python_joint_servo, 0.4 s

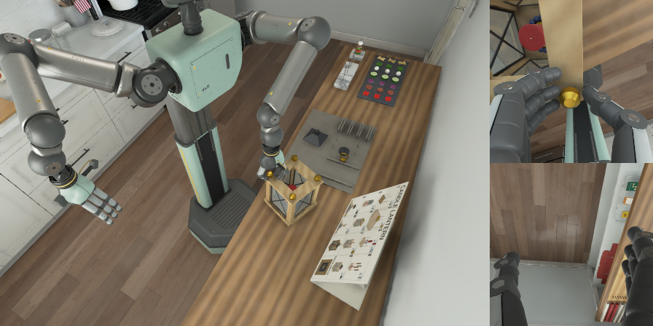R joints 41 138 -50 121 -72 30 67, 201 -593 423, 1 0 -100, 91 41 1, 126, tips 0 -75 145, 23 74 147, 0 74 147, -23 74 147. L joints 111 -2 -124 103 -52 13 -94, 437 -41 222, 1 0 -100, -29 -96 0, 26, tips 0 23 145, 23 -20 147, 0 -21 146, -23 -21 146. Torso joints 931. Base. Camera 864 -557 1188, -45 40 -80, 72 69 -6
right.servo_j([0.715, 2.408, -0.866, 2.117, -1.260, 0.521, 1.168])
right.gripper.move(0.126)
right.move_thumb(0.000, -0.075, 0.145)
right.move_index(0.023, 0.074, 0.147)
right.move_middle(0.000, 0.074, 0.147)
right.move_ring(-0.023, 0.074, 0.147)
left.servo_j([1.939, -0.038, -2.165, 1.804, -0.903, 0.220, -1.632])
left.gripper.move(0.026)
left.move_thumb(0.000, 0.023, 0.145)
left.move_index(0.023, -0.020, 0.147)
left.move_middle(0.000, -0.021, 0.146)
left.move_ring(-0.023, -0.021, 0.146)
torso.move(0.931)
base.move(0.000, 0.000, 0.000)

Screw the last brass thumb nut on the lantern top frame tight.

left.servo_j([1.835, 0.038, -2.045, 1.798, -1.066, 0.154, -0.736])
left.gripper.move(0.027)
left.move_index(0.023, -0.020, 0.146)
